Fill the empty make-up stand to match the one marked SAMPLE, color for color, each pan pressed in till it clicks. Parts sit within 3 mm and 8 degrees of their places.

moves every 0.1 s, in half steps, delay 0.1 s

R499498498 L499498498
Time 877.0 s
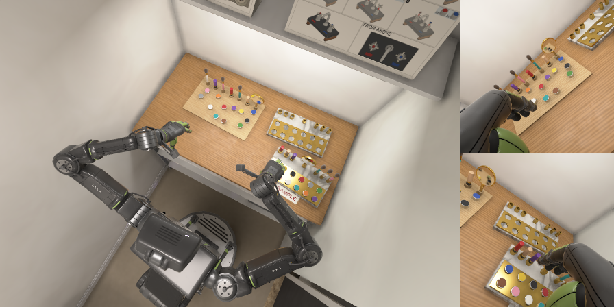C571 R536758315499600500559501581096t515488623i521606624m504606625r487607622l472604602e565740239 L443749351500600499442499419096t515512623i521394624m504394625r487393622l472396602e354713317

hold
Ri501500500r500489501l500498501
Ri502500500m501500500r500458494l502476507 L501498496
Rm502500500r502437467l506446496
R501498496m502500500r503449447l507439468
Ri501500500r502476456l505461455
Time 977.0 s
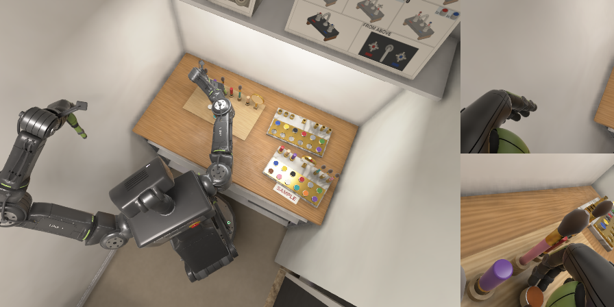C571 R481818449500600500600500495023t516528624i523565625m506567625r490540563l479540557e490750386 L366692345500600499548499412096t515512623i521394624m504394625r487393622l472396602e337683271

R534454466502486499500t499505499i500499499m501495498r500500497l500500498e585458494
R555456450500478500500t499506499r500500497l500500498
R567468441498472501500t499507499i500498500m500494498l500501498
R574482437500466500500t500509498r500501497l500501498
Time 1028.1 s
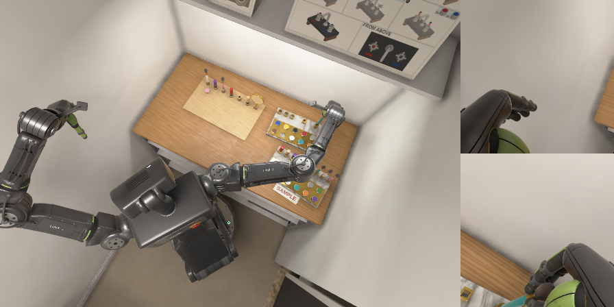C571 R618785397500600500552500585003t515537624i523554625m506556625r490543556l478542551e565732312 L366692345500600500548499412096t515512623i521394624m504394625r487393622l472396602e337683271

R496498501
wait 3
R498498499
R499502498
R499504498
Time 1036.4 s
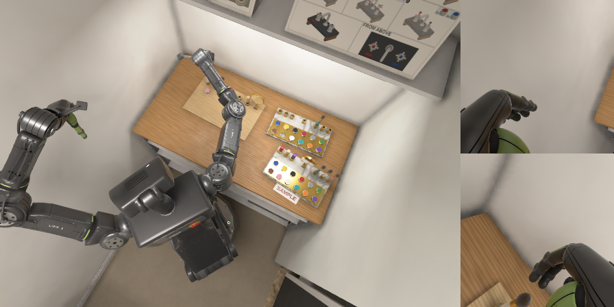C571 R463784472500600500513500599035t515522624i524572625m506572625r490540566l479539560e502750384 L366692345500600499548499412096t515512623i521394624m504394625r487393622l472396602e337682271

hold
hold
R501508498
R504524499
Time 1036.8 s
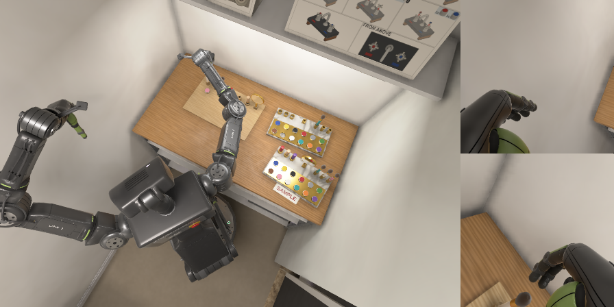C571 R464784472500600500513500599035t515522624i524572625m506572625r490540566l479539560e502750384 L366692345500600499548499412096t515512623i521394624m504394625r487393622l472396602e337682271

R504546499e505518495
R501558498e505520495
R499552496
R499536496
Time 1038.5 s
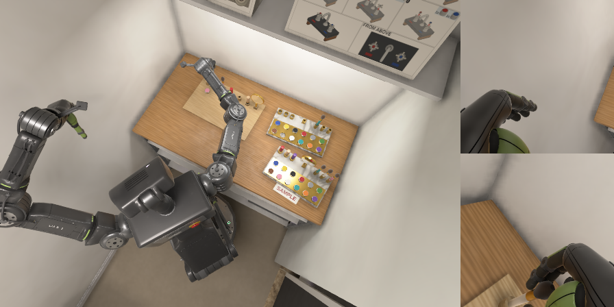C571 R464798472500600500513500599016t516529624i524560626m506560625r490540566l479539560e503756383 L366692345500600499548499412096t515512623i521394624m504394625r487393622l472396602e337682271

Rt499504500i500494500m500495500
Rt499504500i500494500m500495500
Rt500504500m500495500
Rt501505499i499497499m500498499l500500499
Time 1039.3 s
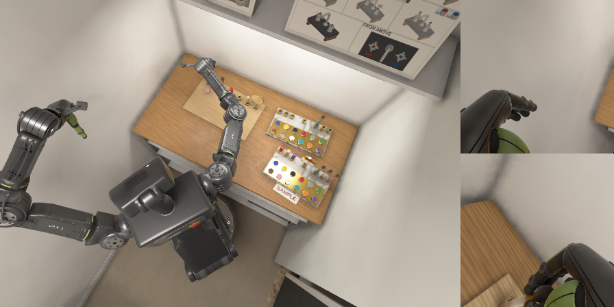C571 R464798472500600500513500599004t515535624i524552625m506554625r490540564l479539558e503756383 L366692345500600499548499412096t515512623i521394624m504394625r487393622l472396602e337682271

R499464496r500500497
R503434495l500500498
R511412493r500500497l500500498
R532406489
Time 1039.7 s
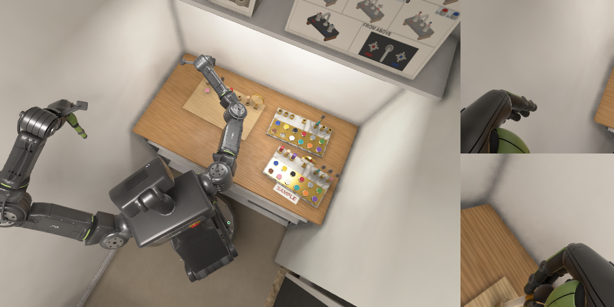C571 R465791472500600500513500599004t516535623i524553625m507554625r490540561l479540555e503753383 L366692345500600499548499412096t515512623i521394624m504394625r487393622l472396602e337682271

R558416485500502500500t500509498i498495499r500501497l500501498
R582436482500504500500i498495498l500501498
R593454477500504500500i498494498m499494497
R601470475500506500500t501511497r499501499l500501499e571488473
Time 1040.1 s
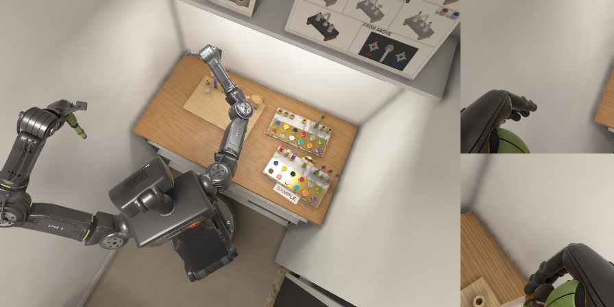C571 R476774470500600500514500599004t515535624i524553625m507554625r490540558l479540552e511747382 L366692345500600499548499412096t515512623i521394624m504394625r487393622l472396602e337682271

R604478472500506500500l500501499
R604482470500506500500
R601482467500506500500r500501499
R600482465500506500500
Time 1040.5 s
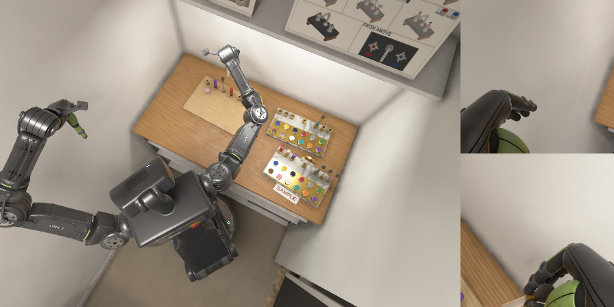C571 R498769464500600501519499598003t515535624i524553625m506554625r490541557l478542551e527745375 L366692345500600499548499412096t515512623i521394624m504394625r487393622l472396602e337682271

R600480465
R602482463498504501500
R601482461500506500500
R599482459499506498500
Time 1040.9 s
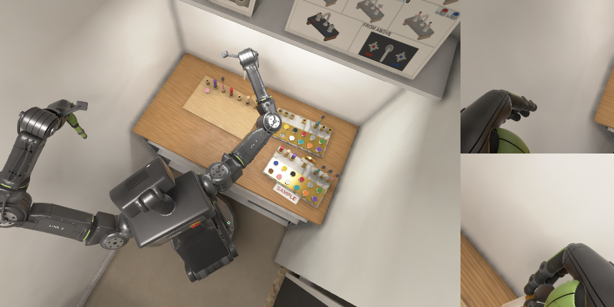C571 R520766457500600500522500598003t515535624i524553625m506554625r490542556l478542551e540743365 L366692345500600499548499412096t515512623i521394624m504394625r487393622l472396602e337683271

R599480459500506500500
R598482456500506500500
R597482454500506500500
R595482452500506500500
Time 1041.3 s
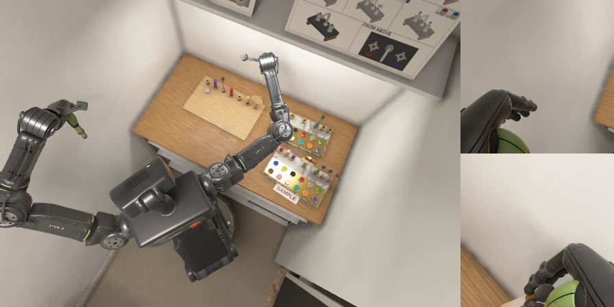C571 R542762448500600501527499596003t515535624i524553625m506554625r490542556l478542551e551740354 L366692345500600499548499412096t515512623i521394624m504394625r487393622l472396602e337683271

R595482452500506500500
R594480450500506500500
R593482446500506500500e524490457
R593482444500506500500
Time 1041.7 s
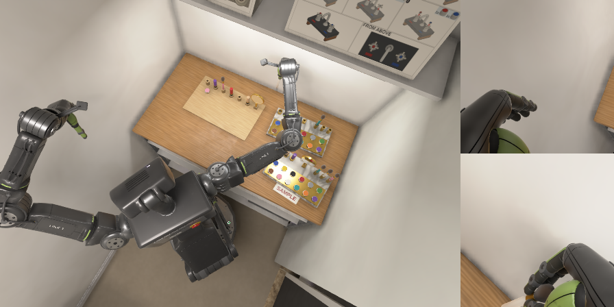C571 R563759438500600501531499595003t515535624i524553625m506554625r490542556l478542551e557736342 L366692345500600499548499412096t515512623i521394624m504394625r487393622l472396602e337683271

R593482444500506500500
R592482442500506500500
R590482441499506498500
R589482439499506498500
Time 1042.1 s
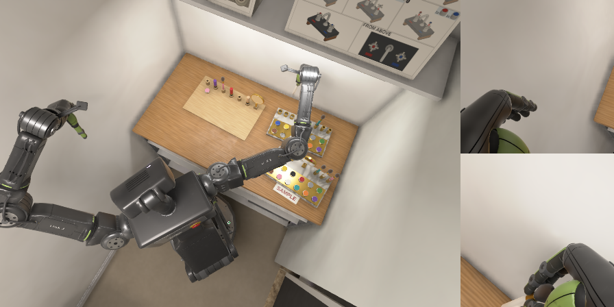C571 R583756426500600501535500594003t515535624i524553625m506554625r490542556l478542551e561734333 L366692345500600499548499412096t515512623i521394624m504394625r487393622l472396602e337683271

R587482438500506500500
R585482436500506500500
R585482436500506500500t501512496m500493497r500501499
R584490434500506500500i498493497
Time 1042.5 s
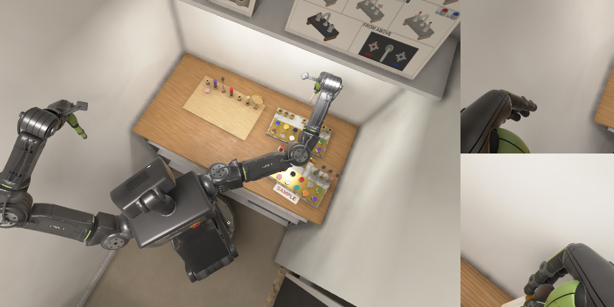C571 R603752413500600500539500592003t515535624i524553625m506554625r490542556l478542551e563732328 L366692345500600500548499412096t515512623i521394624m504394625r487393622l472396602e337683271

R582504435499506498500
R573528439499504498500m499493496
R560554447
R542578462
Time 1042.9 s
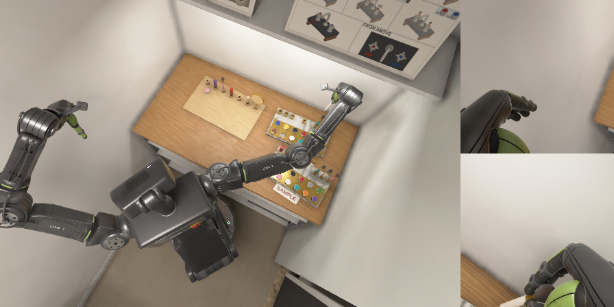C571 R620754399500600500543500590003t515535624i523553625m506554625r490543556l478542551e563732325 L366692345500600500548499412096t515512623i521394624m504394625r487393622l472396602e337683271

R523594479
R506598492
R498590499
R496566499
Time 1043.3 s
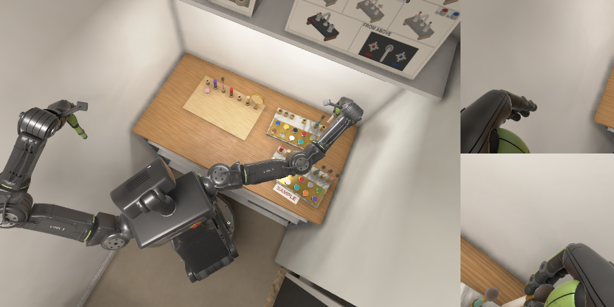C571 R627774393500600500543500590003t515535624i523553625m505554625r490543556l478542551e565740320 L366692345500600500548499412096t515512623i521394624m504394625r487393622l472396602e337683271

R496540499
R496516499
R498502499t500508497i500496498m501496498
hold
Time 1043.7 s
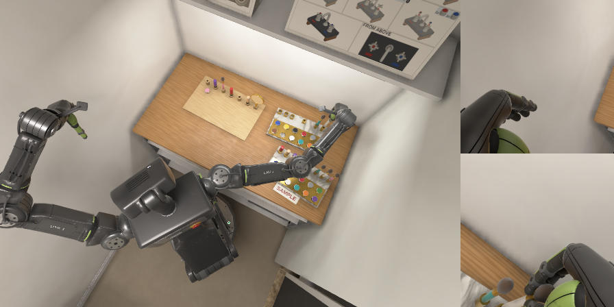C571 R627785393500600500543500590003t515535624i523553625m505554625r490543556l478542551e565745318 L366692345500600500548499412096t515512623i521394624m504394625r487393622l472396602e337683271

hold
Ri499496499
hold
R496496501
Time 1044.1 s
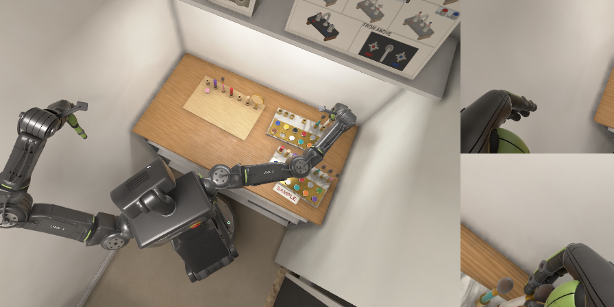C571 R627785393500600500543500590004t515535623i524553625m507554625r490543556l478542551e565745318 L366692345500600500548499412096t515512623i521394624m504394625r487393622l472396602e337683271

Rt500509497m499494497
Rt500510497i498495498m499493497
hold
Rt500511497
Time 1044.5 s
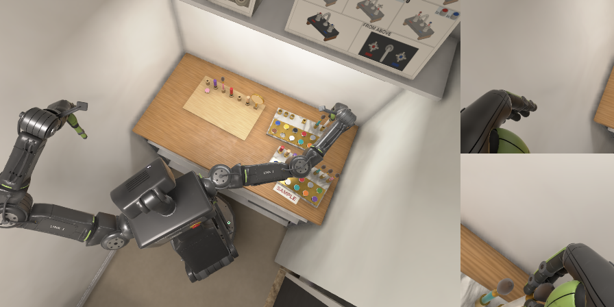C571 R626784394500600500543500590003t515535623i524553625m506554625r490543556l478542551e565744318 L366692345500600500548499412096t515512623i521394624m504394625r487393622l472396602e337683271

hold
R498500499i499494498
R500504500t501512496
R500506500i498494498m500493496
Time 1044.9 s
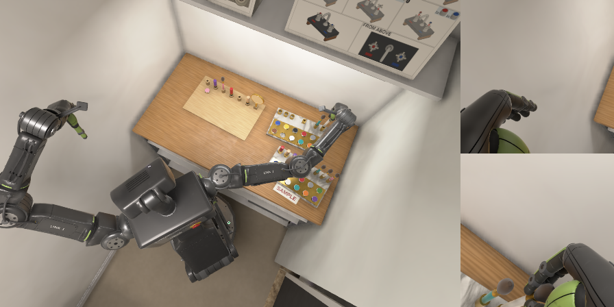C571 R626785394500600500543500590003t515535624i524552625m506554625r490543556l478542551e565745318 L366692345500600500548499412096t515512623i521394624m504394625r487393622l472396602e337683271

R499504498
Rt501513496m499492496
R498500499
R496502499
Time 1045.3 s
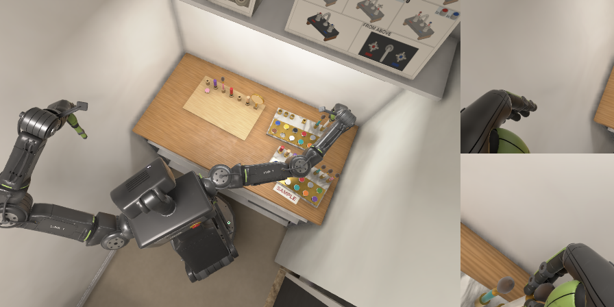C571 R627786393500600500543500590003t515535624i524552625m506554625r490543556l478542551e565745319 L366692345500600500548499412096t515512623i521394624m504394625r487393622l472396602e337683271

R496502499
R498502499
R498504499
R496508499
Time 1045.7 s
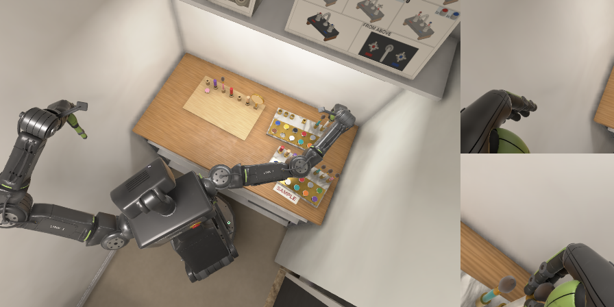C571 R627787393500600500543500590003t515536624i524552625m505554625r490543556l478542551e565745318 L366692345500600500548499412096t515512623i521394624m504394625r487393622l472396602e337683271

R496508499501500498500
R496508499
R497508497
R497508497
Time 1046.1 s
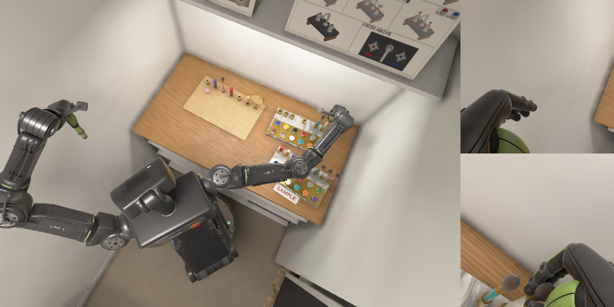C571 R627790394501600501543499590003t515536624i524552625m505554625r490543556l478542551e565747317 L366692345500600500548499412096t515512623i521394624m504394625r487393622l472396602e337683271

R498508499
R496506501
R496506501
R498508499499500498500
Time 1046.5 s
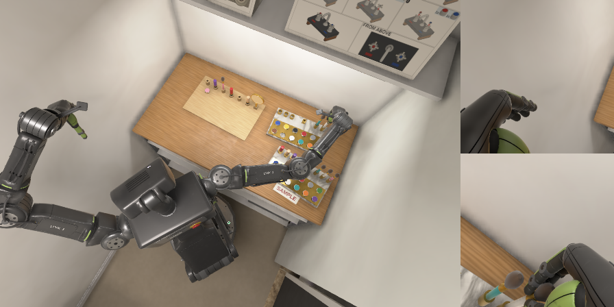C571 R626792393501600501543499590003t515536624i524552625m505554625r490543556l478542551e565748317 L366692345500600500548499412096t515512623i521394624m504394625r487393622l472396602e337683271

R499508496
R498508499
R498508499
R498506499
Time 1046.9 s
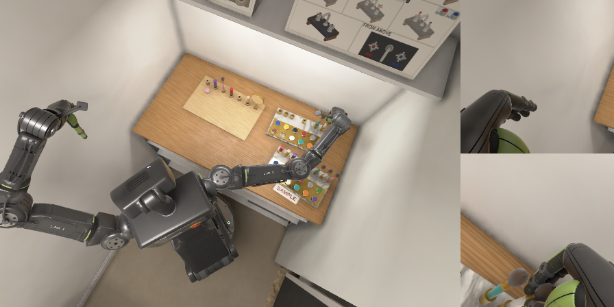C571 R627794393502600500543499590003t515536624i524552625m505554625r490543556l478542551e565748317 L366692345500600500548499412096t515512623i521394624m504394625r487393622l472396602e337683271

R498502499
hold
hold
Rt500509497i499495498m500494497
R498496499t500503499i500498499m500498499
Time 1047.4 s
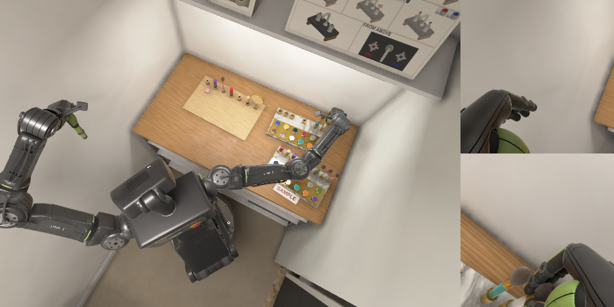C571 R626796393502600500543499590003t515536624i524552625m505554625r490543556l478542551e565749316 L366692345500600500548499412096t515512623i521394624m504394625r487393622l472396602e337683271

R498494499t500499500i500501500m500501500
Rt500497500i500504500m500503500
R498494501t500495500i500505500m500505500
Rt500484500i500516500m500517500r500500503l500498504
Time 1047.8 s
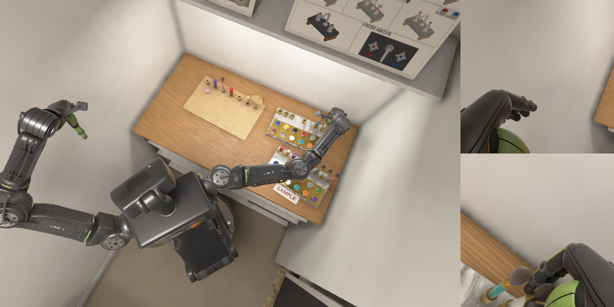C571 R627795393502600500543499590006t515534624i524554626m505556625r490543556l478542551e565749316 L366692345500600500548499412096t515512623i521394624m504394625r487393622l472396602e337683271

R496494499t500488501i499518500r500499503l500499503
R496492499t500494500i499513500m501510500r500498507l501498506
R498486499i500505500r500499503
R498474499t500501500r500500502l500500503
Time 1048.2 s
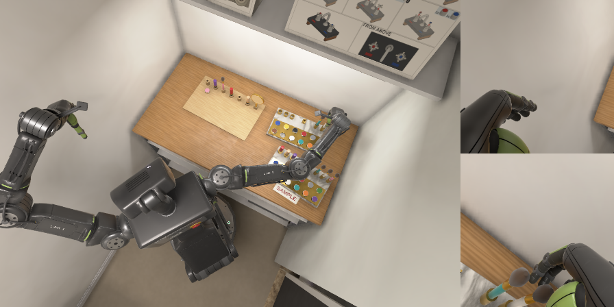C571 R626794393502600500543499590036t515521624i523572625m506572625r490541559l478540555e565748316 L366692345500600500548499412096t515512623i521394624m504394625r487393622l472396602e337683271

R496446499i500499500r500500502l500500502
R488424503
R455438518500498500500
R420464534500496500500r500500502l501500501
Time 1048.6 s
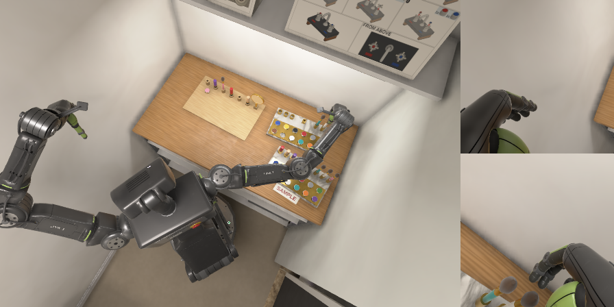C571 R626787394502600501543499590035t515522624i524572625m506571625r490541563l478539558e565745316 L366692345500600500548499412096t515512623i521394624m504394625r487393622l472396602e337683271

R404480542500494500500r500500502
R400486543500494500500
R400488543501494502500r500499501
R402492543501494502500e499502513
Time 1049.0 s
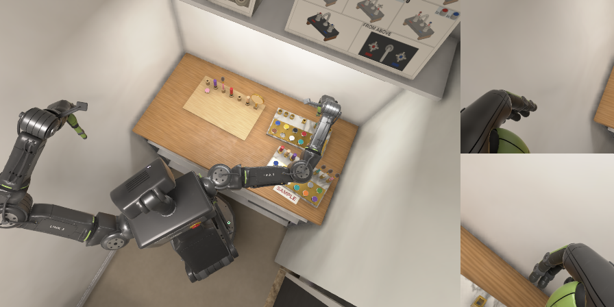C571 R607779402502600501539498592035t515522624i523571625m506571625r490541565l479539559e566743312 L366692344500600500548499412096t515512623i521394624m504394625r487393622l472396602e337683271

R402494543500492500500
R400496543500492500500
R400500543499492502500
R402500543501494502500
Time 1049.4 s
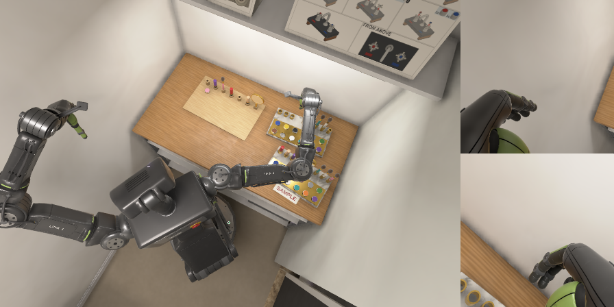C571 R586778412502600501535498594034t515522624i523571625m506571625r490540566l479539559e565742315 L366692345500600499548499412096t515512623i521394624m504394625r487393622l472396602e337683271

R402502543500494500500
R402500543500492500500
R402500543500492500500
R402500543500494500500
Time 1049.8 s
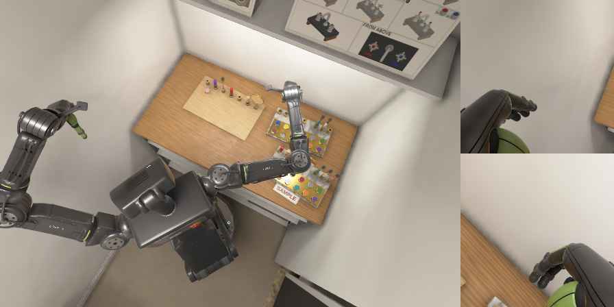C571 R565779422501600501530499596034t515522624i523571625m506571625r490540566l479539559e564741323 L366692345500600499548499412096t515512623i521394624m504394625r487393622l472396602e337683271

R402500543500494500500
R402500543501492502500
R401500541501492502500
R401500541500494500500
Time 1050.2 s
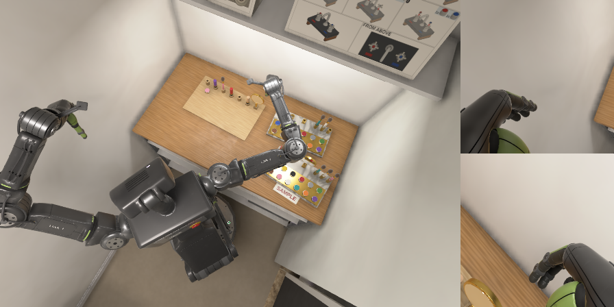C571 R544780432501600501525499597034t515522624i523571625m506571625r490540566l479539559e561739335 L366692345500600499548499412096t515512623i521394624m504394625r487393622l472396602e337683271

R404500542500494500500
R404500542500492500500
R401500541500492500500
R401500541501494502500
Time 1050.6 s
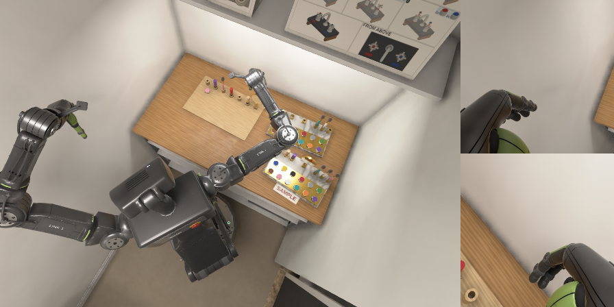C571 R523781442501600500519500598034t515522624i523571625m506571625r490540566l479539559e553739350 L366692345500600499548499412096t515512623i521394624m504394625r487393622l472396602e337683271

R403500540502494501500e446496562 Le502500501
R403500540502494499500
R407500539502494499500
R416506535500496500500
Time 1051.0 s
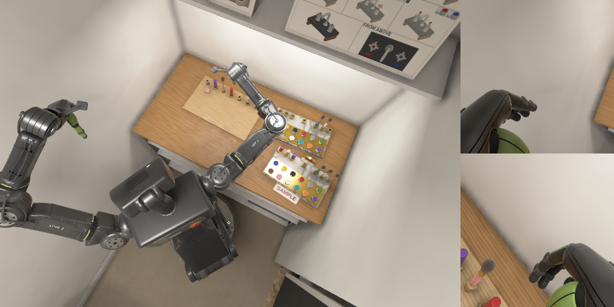C571 R502781452500600500515500599034t515522624i523571625m506571625r490540566l479539559e542739364 L366693345500600499548499412096t515512623i521394624m504394625r487393622l472396602e337683271

R440506524
R462504512
R485500504
R496498499
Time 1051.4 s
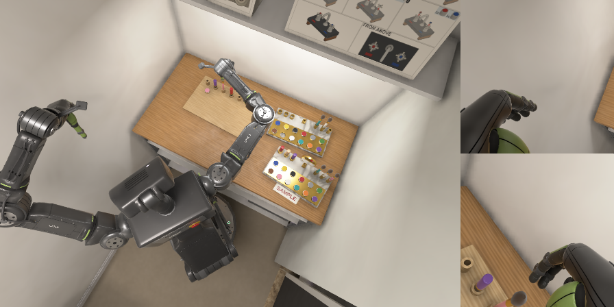C571 R488783458500600500513500599034t515522624i523571625m506571625r490540566l479539559e532739372 L366693345500600499548499412096t515512623i521394624m504394625r487393622l472396602e337683271

hold
hold
hold
hold
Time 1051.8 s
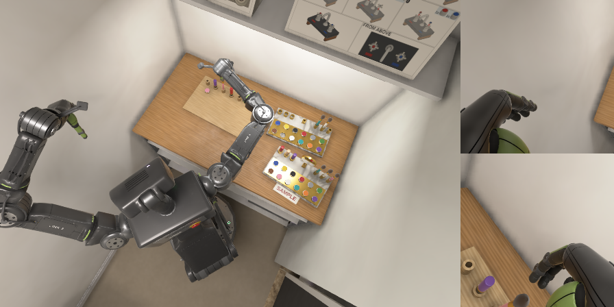C571 R488784458500600500513500599034t515522624i523571625m506571625r490540566l479539559e531739372 L366692345500600499548499412096t515512623i521394624m504394625r487393622l472396602e337682271

hold
R500496494
hold
hold
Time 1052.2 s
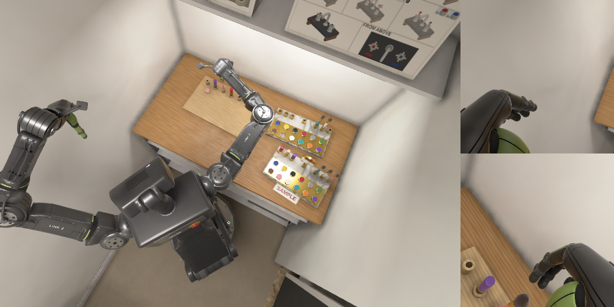C571 R488784458500600500513500599034t515522624i523571625m506571625r490540566l479539559e531739372 L366692345500600499548499412096t515512623i521394624m504394625r487393622l472396602e337683271

hold
hold
R498510499
R497526497500498500500
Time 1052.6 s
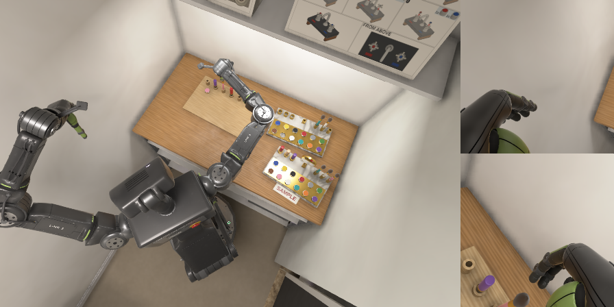C571 R488784458500600500513500599034t515522624i523571625m506571625r490540566l479539559e532739372 L366692345500600499548499412096t515512623i521394624m504394625r487393622l472396602e337683271

R499546496
R499558498
R499554498
R499536496
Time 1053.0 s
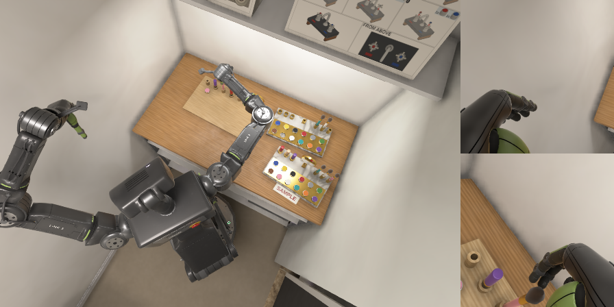C571 R488795458500600500512500599034t515522624i523571625m506571625r490540566l479539559e532742372 L366692345500600499548499412096t515512623i521394624m504394625r487393622l472396602e337683271

R499516496
Re500494500
hold
hold
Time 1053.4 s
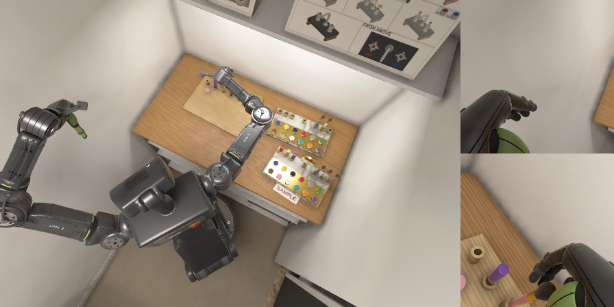C571 R488798458500600500512500599034t515522624i523571625m506571625r490540566l479539559e531743372 L366693345500600499548499412096t515512623i521394624m504394625r487393622l472396602e337683271

Rt500505500i500495500m500495500
hold
Rt500505500i500495500m500495500
Rt500504500i500495500m500495500
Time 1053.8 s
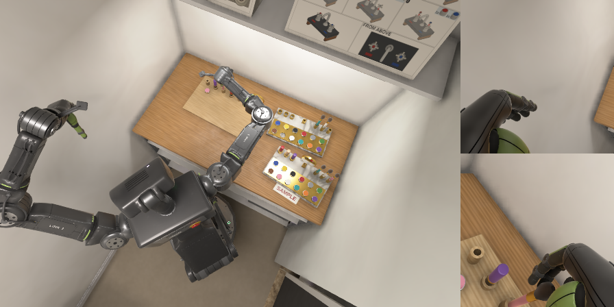C571 R488798458500600500512500599026t515526624i523567625m506567625r490540566l479539559e532743372 L366692345500600499548499412096t515512623i521394624m504394625r487393622l472396602e337683271

Rt500504500i500495500m500495500
Rt500504500i500495500m500495500
Rt500504500i500494500m500495500
Rt500504500i500494500m500495500
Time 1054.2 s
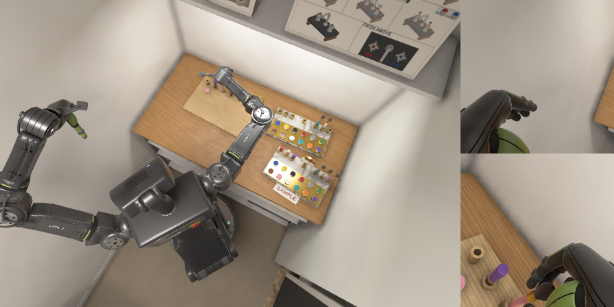C571 R488798458500600500512500599016t515531624i523561626m506561625r490540566l479539559e532743372 L366692345500600499548499412096t515512623i521394624m504394625r487393622l472396602e337683271

Rt500504500i500494500m500495500
Rt500505500i500494500m500495500
Rt500505500i500494500m500495500
Rt500503499i500498499m500499499
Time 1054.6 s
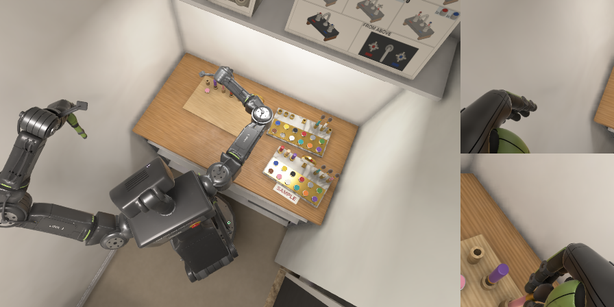C571 R488798458500600500512500599006t515534625i524555626m506556626r490540566l479539559e532743372 L366692345500600499548499412096t515512623i521394624m504394625r487393622l472396602e337683271

Rt501509497i499496498m500496498r500501499l500500499
Rt501515494i498495497m499494496r500500497l500500497
R499494498t501516494i498493497m499493496
R499482498i498492497m499491496r500500497
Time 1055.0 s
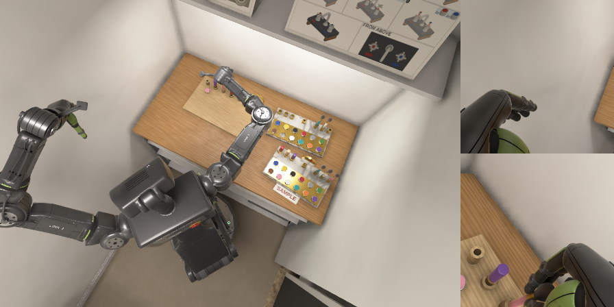C571 R488798458500600500512500599003t516536624i524554626m506556625r490540564l479539557e532743372 L366692345500600499548499412096t515512623i521394624m504394625r487393622l472396602e337683271

R499464496i498491497r500500497l501501498
R503434495l501501498
R511410493i498492497r500500497l501501498
R533404485500502500500l500500498
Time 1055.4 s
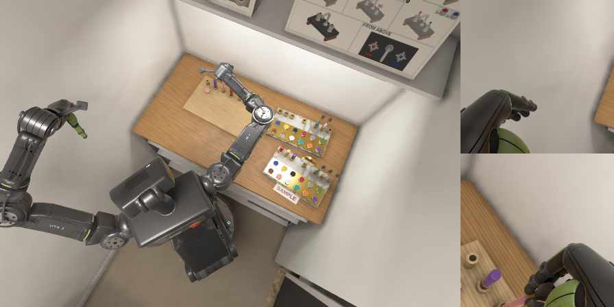C571 R488789458500600500512500599002t516537624i524553626m506555625r490540561l479540555e532741372 L366692345500600499548499412096t515512623i521394624m504394625r487393622l472396602e337683271

R558414478500506500500r500501497l500500498
R582434472500508500500
R595454469500510500500l500501498
R600468465498512501500
